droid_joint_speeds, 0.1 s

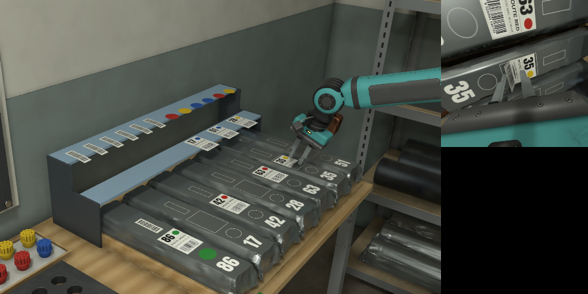R joints 8 -4 111 -4 53 101, 673 -97 95, 32 -10 -94, 90 -28 33, 24. Camera 509 1312 782, 25 -87 -43, -95 -30 5

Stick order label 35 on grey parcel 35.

[0.06, 0.26, -0.28, 0.19, 0.73, -0.13, 0.71]
